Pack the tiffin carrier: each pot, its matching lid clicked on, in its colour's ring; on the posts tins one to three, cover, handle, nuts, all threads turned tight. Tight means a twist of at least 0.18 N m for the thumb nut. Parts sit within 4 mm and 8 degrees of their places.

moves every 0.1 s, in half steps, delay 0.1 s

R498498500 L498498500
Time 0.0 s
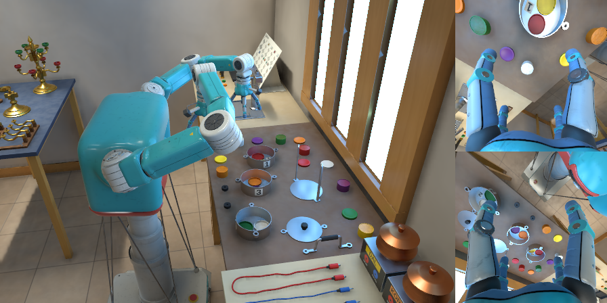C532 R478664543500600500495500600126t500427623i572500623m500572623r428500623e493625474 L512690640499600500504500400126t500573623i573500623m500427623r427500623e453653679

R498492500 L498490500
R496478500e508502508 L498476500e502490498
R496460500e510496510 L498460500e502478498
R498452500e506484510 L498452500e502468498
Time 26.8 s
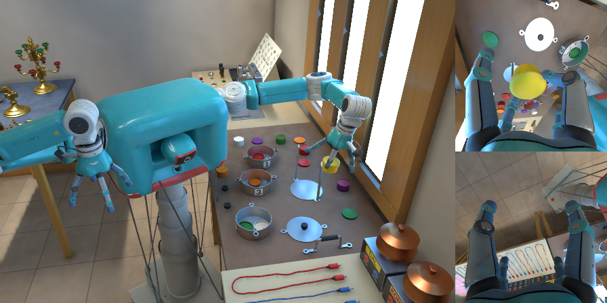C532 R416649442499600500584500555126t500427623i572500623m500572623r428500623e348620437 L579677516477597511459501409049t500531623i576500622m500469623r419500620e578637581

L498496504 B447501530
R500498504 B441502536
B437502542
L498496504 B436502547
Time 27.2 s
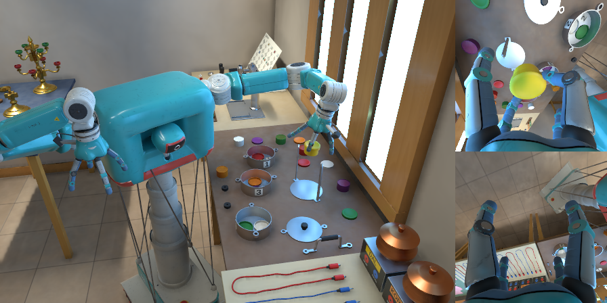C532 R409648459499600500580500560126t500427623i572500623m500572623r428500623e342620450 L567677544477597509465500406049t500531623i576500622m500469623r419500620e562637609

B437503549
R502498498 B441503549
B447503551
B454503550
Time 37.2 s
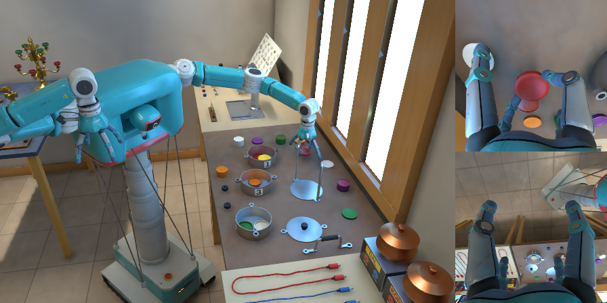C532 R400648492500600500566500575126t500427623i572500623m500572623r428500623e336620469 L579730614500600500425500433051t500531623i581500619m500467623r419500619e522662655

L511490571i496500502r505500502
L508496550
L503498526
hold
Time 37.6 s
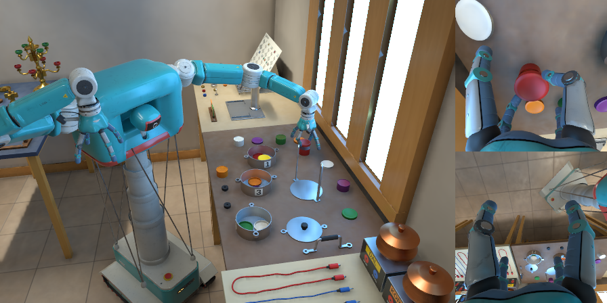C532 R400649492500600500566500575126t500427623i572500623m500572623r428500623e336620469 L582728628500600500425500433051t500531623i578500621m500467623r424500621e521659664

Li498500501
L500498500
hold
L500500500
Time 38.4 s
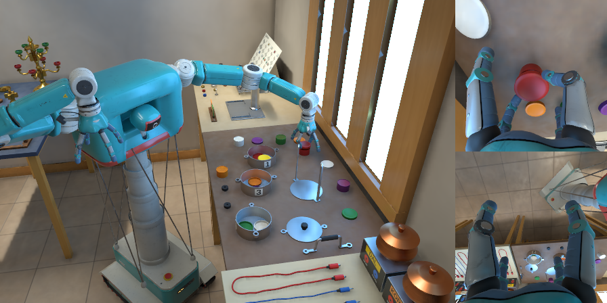C532 R400649492500600500566500575126t500427623i572500623m500572623r428500623e336620469 L582731628500600500425500433051t500531623i576500622m500467623r425500622e521661663

L500512502
L498510502t500490497m500515496
L500506500t500497499m500505499
Lt500501500m500499500
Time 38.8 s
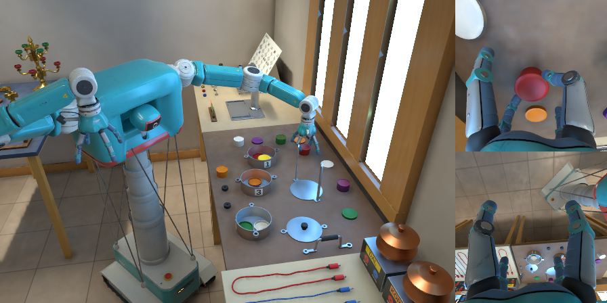C532 R400648492500600500566500575126t500427623i572500623m500572623r428500623e336620469 L582735628500600500425500433051t500531623i576500622m500467623r425500622e521663662

Lt500502500m500498500
Lt500503500m500497500
Lt500504500m500496500
Lt500506500i510500495m500495500r491500495
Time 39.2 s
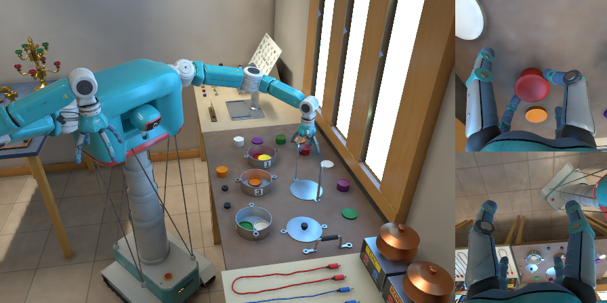C532 R400649492500600500566500575126t500427623i572500623m500572623r428500623e336620469 L582736627500600500425500433057t500534623i576500622m500464623r425500622e521663662

Li514500492r486500492
Li514500491
Lt500502500i509500493r488500492
Li506500495r491500494
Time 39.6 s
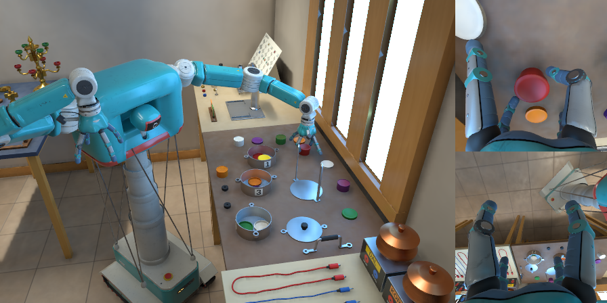C532 R400649492500600500566500575126t500427623i572500623m500572623r428500623e336620469 L582736627500600500425500433066t500539623i589500614m500460623r412500615e521663662

Li506500495r493500495
hold
Li505500495
Li503500498
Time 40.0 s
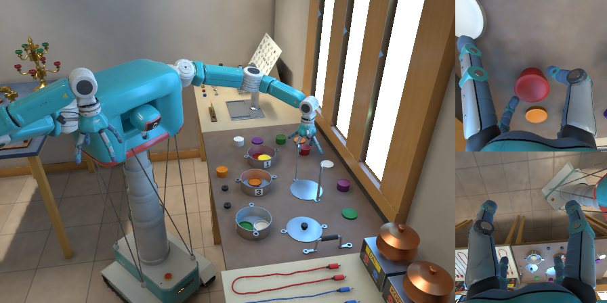C532 R400649492500600500566500575126t500427623i572500623m500572623r428500623e336620469 L582736627500600500425500433067t500540623i594500611m500460623r404500609e521663662

Li502500498
hold
L498494500i501500499
L492478496
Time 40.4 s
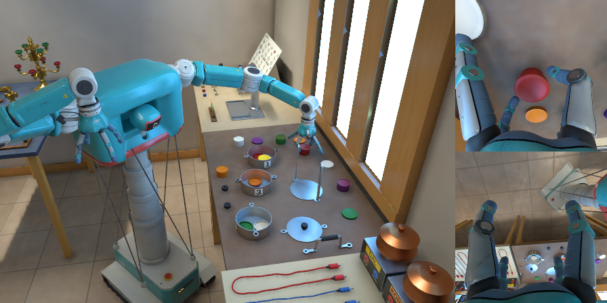C532 R400649492500600500566500575126t500427623i572500623m500572623r428500623e336620469 L582736627500600500425500433067t500540623i596500609m500460623r404500609e521663662

L482466489
L469476477
L459496470
L469512477
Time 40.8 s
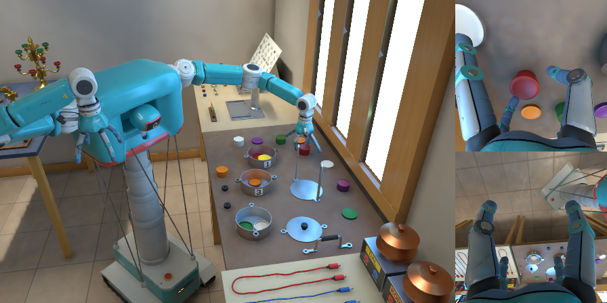C532 R400648492500600500566500575126t500427623i572500623m500572623r428500623e336620469 L577731624500600500425500433067t500540623i596500608m500460623r404500609e521661665

L486522489
L494526496
L496534498
L496534500m500501502
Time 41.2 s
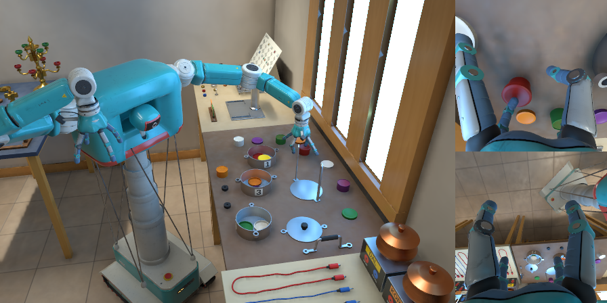C532 R399648492500600500566500575126t500427623i572500623m500572623r428500623e336620469 L575733621502600501426502433068t500540623i596500608m500459621r404500609e520661666

L496526498t500501500m500500503
L496504498496502506500m500499504
L500482500494502504500m500499505
L510478510488500497500m500500504
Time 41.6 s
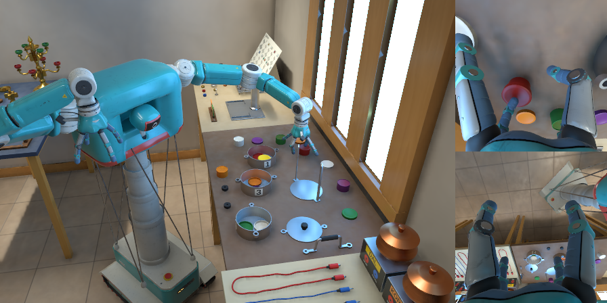C532 R399649492500600500566500575126t500427623i572500623m500572623r428500623e336620469 L575734621502600501426503433069t500541623i596500608m500459621r404500609e520661666

L519480519482500491500m500501501
L523490521481500487500m500501499
L525496519483502485500
L523500519485500485500
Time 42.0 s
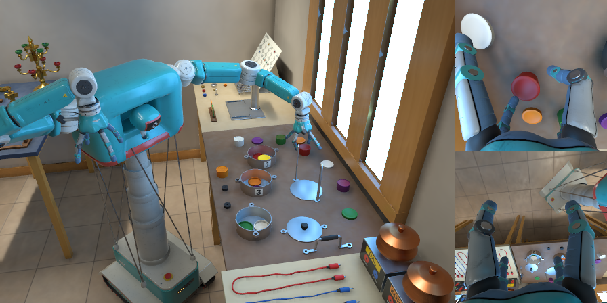C532 R400648492500600500566500575126t500427623i572500623m500572623r428500623e336620469 L579731625509599489426500433069t500541623i596500608m500459624r404500609e519659672

L517498517487500487500
L510498510
hold
L500498500498500500500
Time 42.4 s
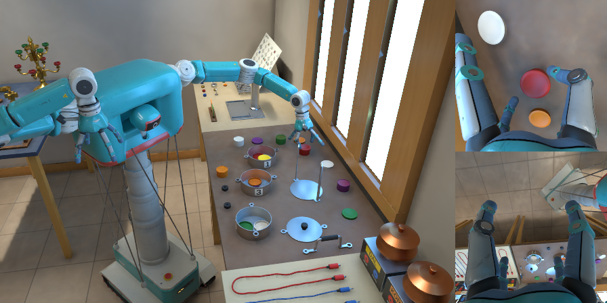C532 R400648492500600500566500575126t500427623i572500623m500572623r428500623e336620469 L583731627516597482426500433069t500541623i596500608m500459623r404500609e517659677

hold
hold
L498508500
L498518500t500496501m500504500
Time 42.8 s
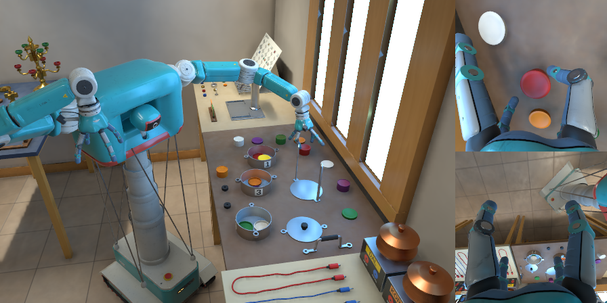C532 R400648492500600500566500575126t500427623i572500623m500572623r428500623e336620469 L583731627516597481426500433069t500541623i596500608m500459623r404500609e517659677

L498520500m500505500
L500516500t500495500m500505500
L500510500t500494500m500506500
Lt500494500m500506500
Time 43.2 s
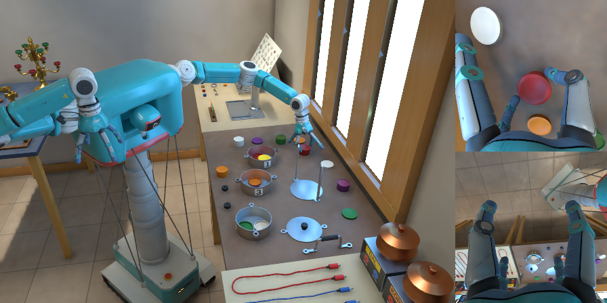C532 R400648492500600500566500575126t500427623i572500623m500572623r428500623e336620469 L583735627516597481426500433061t500537623i596500608m500463624r404500609e517662676

L498498502t500495500m500506500
L498496502t500494500m500506500
Lt500496499m500505499
Lt500491497i496500503m500513496r502500502
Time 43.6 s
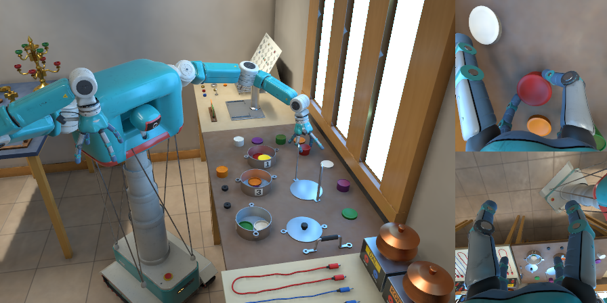C532 R400648492500600500566500575126t500427623i572500623m500572623r428500623e336620469 L583736627516597481426500433051t500532624i596500608m500467624r404500609e517662676

Lt500487495i495500504m500521492r505500504
Lt500486494i495500504m500522491r507500505
Lt500485495i495500504m500522492r506500504
Li495500504r505500504
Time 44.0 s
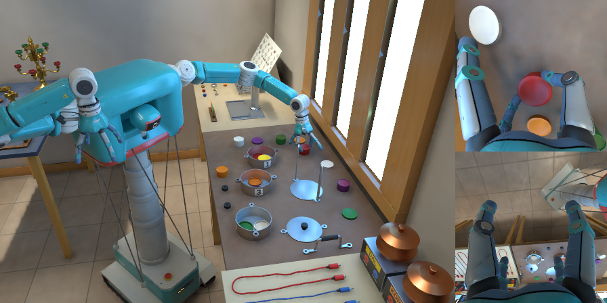C532 R400648492500600500566500575126t500427623i572500623m500572623r428500623e336620469 L583736627516597481426500433048t500530623i592500612m500469623r409500613e517662676

L498494500i495500504r506500504
L494474500500502500500i494500504
L486452499500504500500i494500504r506500504
L462438494500508500500i494500503r506500503
